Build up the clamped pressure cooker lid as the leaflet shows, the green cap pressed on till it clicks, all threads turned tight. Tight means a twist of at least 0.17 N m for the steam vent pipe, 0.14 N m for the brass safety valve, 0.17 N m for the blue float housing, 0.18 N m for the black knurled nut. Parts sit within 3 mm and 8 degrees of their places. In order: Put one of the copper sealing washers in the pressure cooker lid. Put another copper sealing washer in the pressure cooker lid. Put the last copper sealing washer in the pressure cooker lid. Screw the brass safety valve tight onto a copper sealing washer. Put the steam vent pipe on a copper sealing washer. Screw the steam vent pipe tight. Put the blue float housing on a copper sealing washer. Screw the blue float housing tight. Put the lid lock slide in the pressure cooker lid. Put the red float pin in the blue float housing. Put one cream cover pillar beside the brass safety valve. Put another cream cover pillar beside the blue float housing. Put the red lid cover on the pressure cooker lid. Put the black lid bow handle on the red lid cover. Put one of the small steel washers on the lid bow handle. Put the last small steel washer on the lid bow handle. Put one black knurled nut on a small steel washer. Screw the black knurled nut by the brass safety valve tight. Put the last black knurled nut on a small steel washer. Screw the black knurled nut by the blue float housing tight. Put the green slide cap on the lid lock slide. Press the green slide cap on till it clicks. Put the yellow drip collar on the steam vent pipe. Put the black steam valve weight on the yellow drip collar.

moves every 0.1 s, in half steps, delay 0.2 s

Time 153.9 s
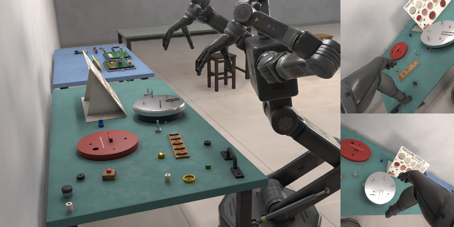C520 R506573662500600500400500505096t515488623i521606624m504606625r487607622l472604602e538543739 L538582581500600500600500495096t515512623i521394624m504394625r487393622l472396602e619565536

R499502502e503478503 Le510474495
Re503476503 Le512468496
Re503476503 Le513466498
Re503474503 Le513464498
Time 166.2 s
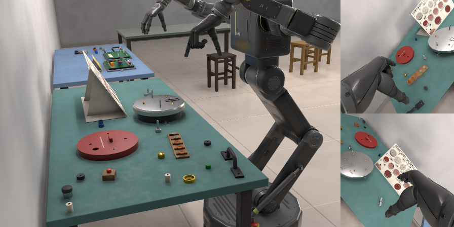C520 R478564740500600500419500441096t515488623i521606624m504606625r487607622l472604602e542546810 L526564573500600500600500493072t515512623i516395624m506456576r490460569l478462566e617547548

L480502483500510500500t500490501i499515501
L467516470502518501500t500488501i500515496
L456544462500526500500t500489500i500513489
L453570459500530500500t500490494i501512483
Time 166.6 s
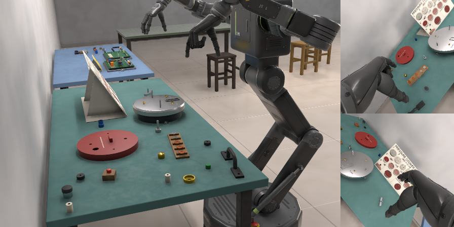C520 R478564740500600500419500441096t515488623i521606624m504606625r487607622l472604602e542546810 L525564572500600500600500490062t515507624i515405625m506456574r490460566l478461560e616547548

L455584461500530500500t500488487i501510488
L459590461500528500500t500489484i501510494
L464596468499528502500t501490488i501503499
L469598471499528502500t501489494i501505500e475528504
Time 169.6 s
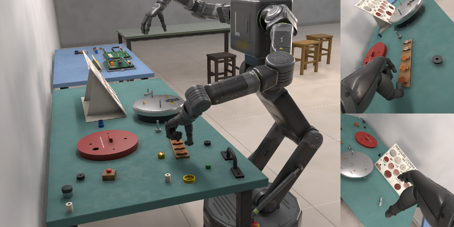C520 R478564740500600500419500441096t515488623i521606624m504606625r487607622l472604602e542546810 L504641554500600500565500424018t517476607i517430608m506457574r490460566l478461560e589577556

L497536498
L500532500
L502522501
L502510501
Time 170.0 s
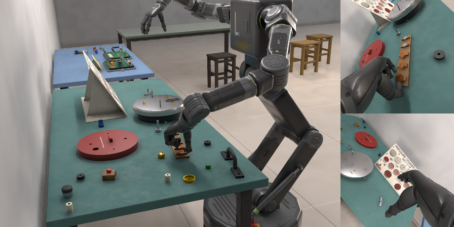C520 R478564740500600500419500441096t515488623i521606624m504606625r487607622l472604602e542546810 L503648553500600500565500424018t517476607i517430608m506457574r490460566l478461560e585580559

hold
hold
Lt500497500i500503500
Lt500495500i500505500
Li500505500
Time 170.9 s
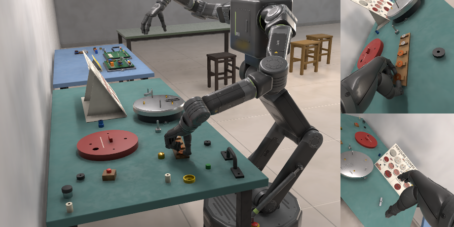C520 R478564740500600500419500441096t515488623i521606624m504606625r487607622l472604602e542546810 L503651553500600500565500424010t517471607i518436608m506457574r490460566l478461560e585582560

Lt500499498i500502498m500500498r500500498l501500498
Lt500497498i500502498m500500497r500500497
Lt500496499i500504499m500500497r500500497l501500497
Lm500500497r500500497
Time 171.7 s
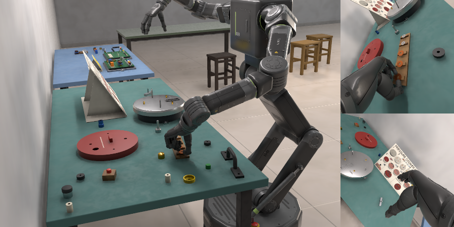C520 R478564740500600500419500441096t515488623i521606624m504606625r487607622l472604602e542546810 L503651553500600500565500424008t518470607i518438608m506456569r490460561l479461556e585582559

L500470503i501505498m500500497r500499498l500499498e508482489
L498446516e516474482
L497430540e524470478
L497432568500502500500m500499499r500498499l500499499
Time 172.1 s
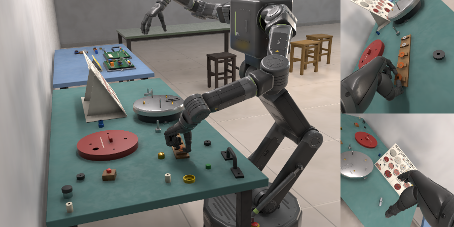C520 R478564740500600500419500441096t515488623i521606624m504606625r487607622l472604602e542546810 L503647554500600500565500424008t518470607i518438608m506456565r490460558l478460553e586580559

L495440589
L493452602503502500500
L492460610503502500500
L491466611
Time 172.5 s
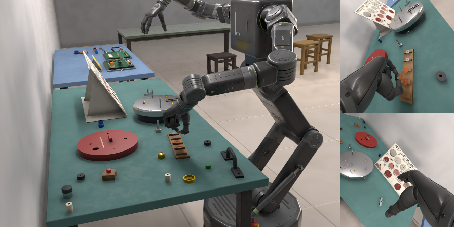C520 R478564740500600500419500441096t515488623i521606624m504606625r487607622l472604602e542546810 L502634568500600499564500424009t518470607i518438608m506456564r490458557l478459552e590575555

L492472614500502500500
L490476613e475500506
L491478611502502501500
L492480614502502501500
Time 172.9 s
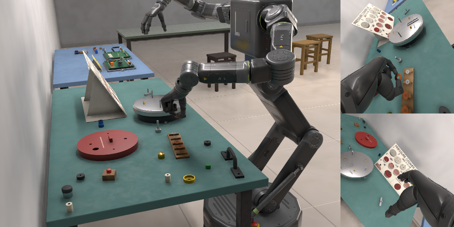C520 R478564740500600500419500441096t515488623i521606624m504606625r487607622l472604602e542546810 L500628591500600500563500423009t518470607i518438608m506455564r490458557l478459552e589575555

L493484615500502500500
L492486617500502500500
L492488617
L492490614502502501500
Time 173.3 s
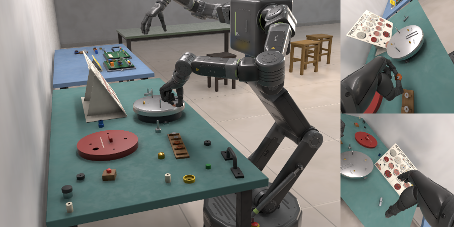C520 R478564740500600500419500441096t515488623i521606624m504606625r487607622l472604602e542547810 L498625614500600500563500422009t518470607i518438608m506455564r490458557l478459552e582577558

L493494612
L492498610500502500500
L493502602500502500500
L494508588e452514547
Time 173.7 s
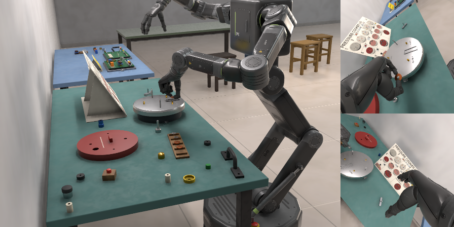C520 R478564740500600500419500441096t515488623i521606624m504606625r487607622l472604602e542547810 L496623637500600500562500421009t518470607i518438608m506455564r490458557l478459552e570582566

L495514569502502501500
L497514543
L501508518
L502500504
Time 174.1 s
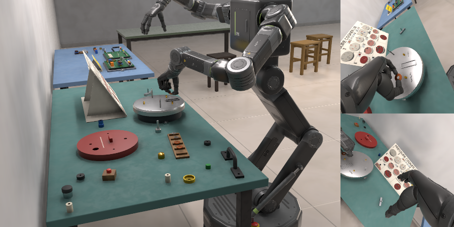C520 R478564740500600500419500441096t515488623i521606624m504606625r487607622l472604602e542546810 L495626654500600500560500420009t518470607i518438608m506455564r490458557l478459552e560585575

hold
hold
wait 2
L502500497
hold
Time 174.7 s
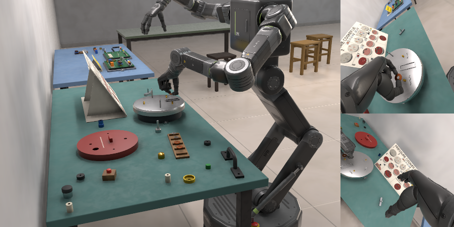C520 R478564740500600500419500441096t515488623i521606624m504606625r487607622l472604602e542546810 L495626656500600501560501420009t518470607i518438608m506455564r490458557l478459552e560586577

hold
hold
L501518498
L500536497
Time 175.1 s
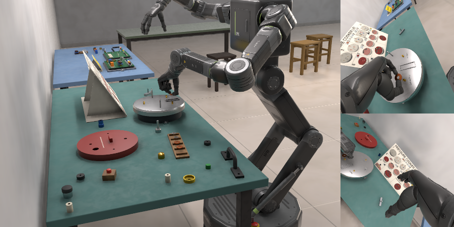C520 R478564740500600500419500441096t515488623i521606624m504606625r487607622l472604602e542546810 L495627656500600501560501420009t518470607i518438608m506455564r490458557l478459552e560586577

L502542497
L501532498
L501522498
L501512498
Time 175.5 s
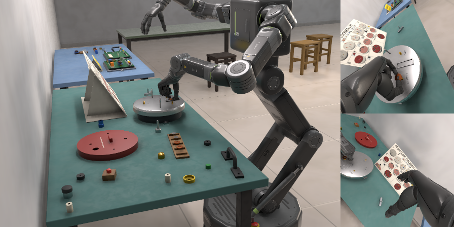C520 R478564740500600500419500441096t515488623i521606624m504606625r487607622l472604602e542546810 L495633655500600501560500420009t518470607i518438608m506455564r490458557l478459552e561588578

L501510498
L501510498
L501504498
L501500498
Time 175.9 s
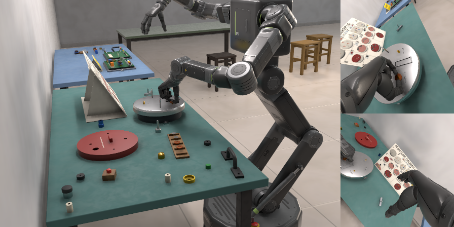C520 R478564740500600500419500441096t515488623i521606624m504606625r487607622l472604602e542546810 L495636655500600501560501420009t518470607i518438608m506455564r490458557l478459552e562590578

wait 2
L501502498
L501504498t499498499i501503499
Lt500499499i500501499
Lt500501500i500499500
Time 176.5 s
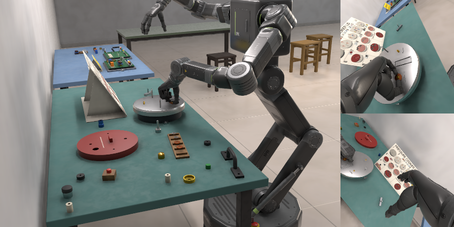C520 R478564740500600500419500441096t515488623i521606624m504606625r487607622l472604602e542546810 L495637655500600501560501420009t518470607i518438608m506455564r490458557l478459552e562590578

Lt500502500
Lt500503500i500498500
Lt500505500i499494500m500501503r500500502l500500502
Lt500505500i499492500m500500506r500501504
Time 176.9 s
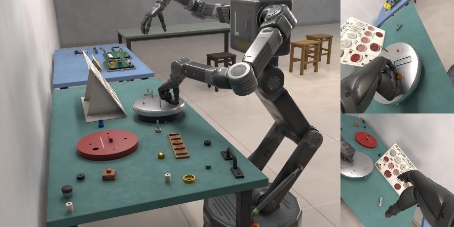C520 R478564740500600500419500441096t515488623i521606624m504606625r487607622l472604602e542546810 L495637655500600501560501420010t518471607i518438608m506455564r490458557l478459552e562590579

Lm500500506l501502503
Lm500500506l500501503
L501484498r500500502
L501458496t499500499m500500503l500500502
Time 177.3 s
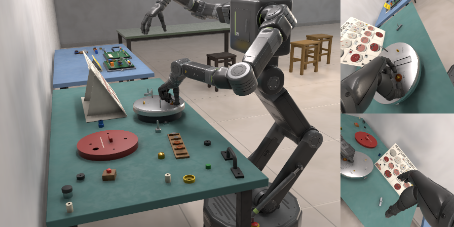C520 R478564740500600500419500441096t515488623i521606624m504606625r487607622l472604602e542546810 L495637655500600501560501420019t518477607i517430608m506456569r490459561l478459554e562590579

L502442477t499499499i500501499r500500502
L506442442498498499500i500501500m500500501r500500502l500500502
L509454409498496499500
L509468392500494500500r500500502l501500501
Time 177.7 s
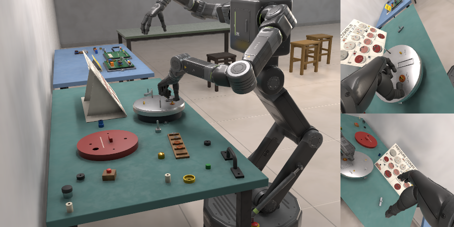C520 R478564740500600500419500441096t515488623i521606624m504606625r487607622l472604602e542546810 L495631654500600501560501420019t517477606i517429608m506456574r490459563l478460557e562588577

L511482386r500501502l501501501
L511492386500496500500
L510496384500496500500
L510500384501496498500
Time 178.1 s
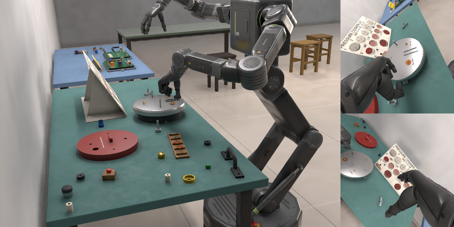C520 R478564740500600500419500441096t515488623i521606624m504606625r487607622l472604602e542546810 L496624634500600500563500422018t517476606i517430608m506456574r490459565l479460559e571582566

L510502384501496498500e551472466
L511506383500494500500
L511510383
L510514384500496500500
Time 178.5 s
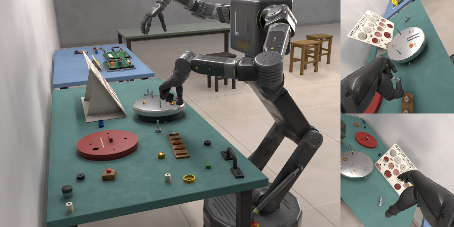C520 R478564740500600500419500441096t515488623i521606624m504606625r487607622l472604602e542546810 L498624611500600501565501424018t517476606i517430608m506456574r490460566l479461559e582577558

L508518386498496499500
L509524389498496499500
L510532394500496500500
L509542402500496500500
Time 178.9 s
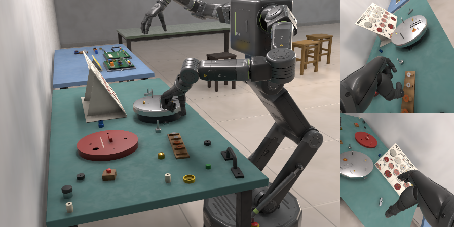C520 R478564740500600500419500441096t515488623i521606624m504606625r487607622l472604602e542547810 L500627588500600500568500426018t517476606i517430608m506456574r490460566l479461559e590574554

L507548420500496500500
L505556446
L503546472498498499500
L502524491
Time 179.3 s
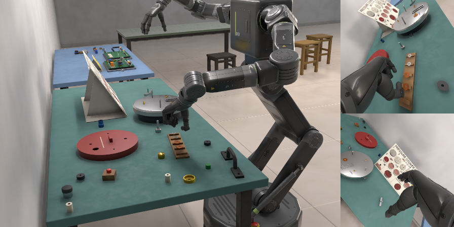C520 R478564740500600500419500441096t515488623i521606624m504606625r487607622l472604602e542547810 L502635568500600501569501428018t517476606i517430608m506456574r490460566l479461559e592575555

hold
hold
hold
L500498500
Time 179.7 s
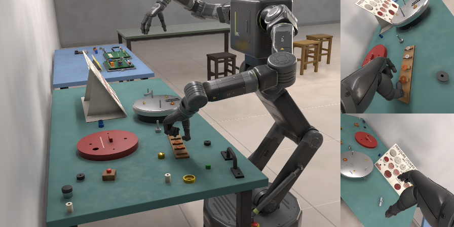C520 R478564740500600500419500441096t515488623i521606624m504606625r487607622l472604602e542547810 L502641564500600500570500429018t517476606i517430608m506456574r490460566l479461559e591578556

hold
L499498502
hold
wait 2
L499514502
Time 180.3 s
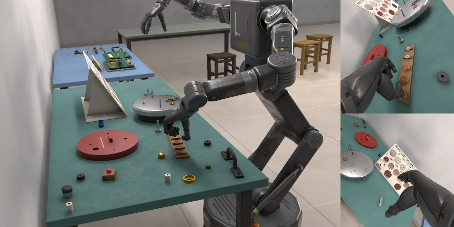C520 R478564740500600500419500441096t515488623i521606624m504606625r487607622l472604602e542547810 L502641564500600500570500429018t517476606i517430608m506456574r490460566l479461559e591578556

L498528503e494506505
L499538502
L498534499
L500530500
L500522500
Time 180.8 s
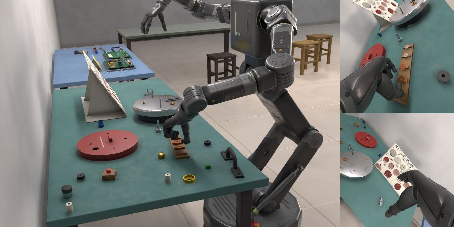C520 R478564740500600500419500441096t515488623i521606624m504606625r487607622l472604602e542547810 L501646565500600500570500429018t517476606i517430608m506456574r490460566l479461559e589579557

L503512500
L503504500
hold
Lt500498500i500503500
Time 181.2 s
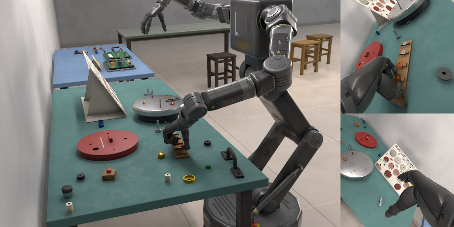C520 R478564740500600500419500441096t515488623i521606624m504606625r487607622l472604602e542547810 L501651565500600500570500429018t517476606i517430608m506456574r490460566l479461559e588581558

Lt501495500i501505500
Li501505500
Li501505500
Li500505500
Li500505500
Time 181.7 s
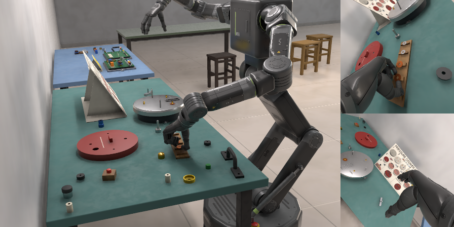C520 R478564740500600500419500441096t515488623i521606624m504606625r487607622l472604602e542547810 L501651565500600500570500429012t517472606i518434608m506456574r490460566l479461559e588581558

Lt500501500i500501499
Lt500498499i501502498m500500497r500500498l500500498
Lr500500497
Lt500496499i500504499m500500497l501500497
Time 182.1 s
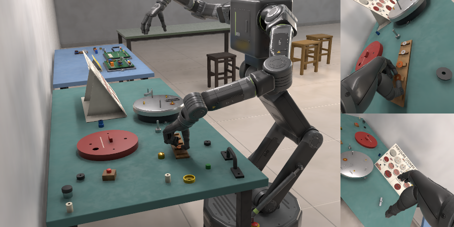C520 R478564740500600500419500441096t515488623i521606624m504606625r487607622l472604602e542547810 L501651565500600500570500429010t518472606i518438608m506456574r490460566l479461559e588581558

Lm500500497r500500497
Lm500500497r500500497l501499498
Lm500500497l500500498
Li501505498m500500497r500500497l500500498
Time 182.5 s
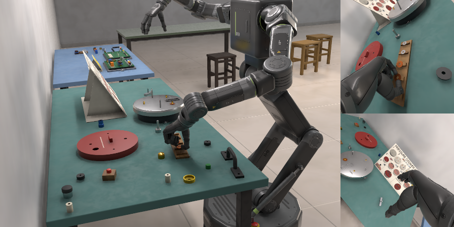C520 R478564740500600500419500441096t515488623i521606624m504606625r487607622l472604602e542547810 L501651565500600500570500429009t518470606i518438608m506456570r491460563l479461556e588581558

L500488503
L502468504m500500497r499499498l500499498
L507446518
L516434545
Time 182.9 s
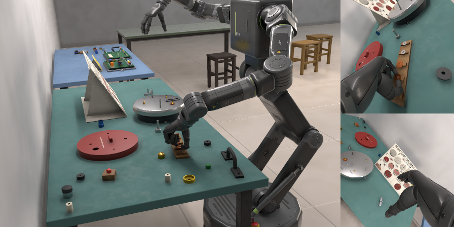C520 R478564740500600500419500441096t515488623i521606624m504606625r487607622l472604602e542547810 L501650565501600500570500429008t518470607i518438608m506456566r491460559l479460554e588581558

L521434576502498501500m500499500r500499499l500499499
L520444596
L519454607
L514462614500500500500e501488496
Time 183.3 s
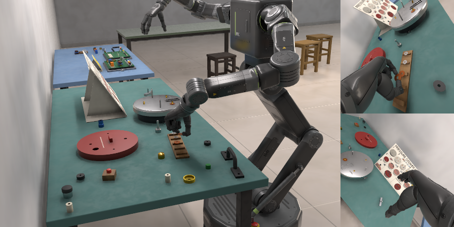C520 R478564740500600500419500441096t515488623i521606624m504606625r487607622l472604602e542547810 L504639573500600500570500429008t518470607i518438608m507456564r490459558l478459552e594576554

L507468613500498500500e484494501
L502472617
L498476619
L495478619
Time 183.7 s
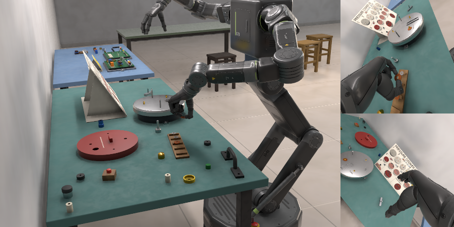C520 R478564740500600500419500441096t515488623i521606624m504606625r487607622l472604602e542546810 L507631595500600500571500430009t518470607i518438608m506455565r490458557l478459552e595574553

L492482617
L488484619500498500500
L484486618
L482486617502498501500
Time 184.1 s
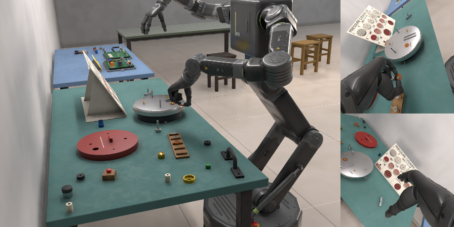C520 R478564740500600500419500441096t515488623i521606624m504606625r487607622l472604602e542547810 L506627619500600500571500430009t518470607i518438608m506455565r490458557l478459552e586578557

L479488614
L475490616
L470494613500498500500
L466496612e420514583
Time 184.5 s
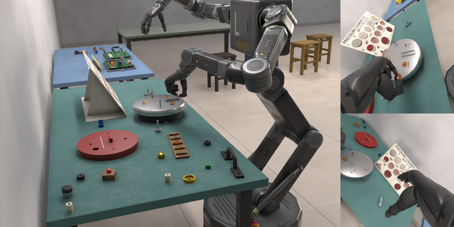C520 R478564740500600500419500441096t515488623i521606624m504606625r487607622l472604602e542547810 L502624643500600500572500431009t518470607i518438608m506455565r490458557l478459552e571585568

L462498607
L461502598
L463508582
L467514563500498503500
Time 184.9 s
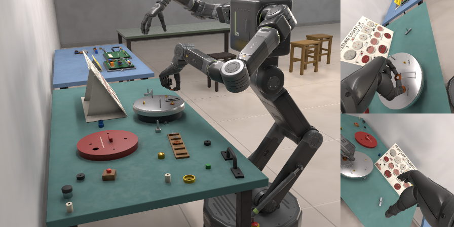C520 R478564740500600500419500441096t515488623i521606624m504606625r487607622l472604602e542546810 L495624666500600500573500431009t518470607i518438608m506455565r490458557l478459552e555588584

L477514538
L490506517
L499500502
hold
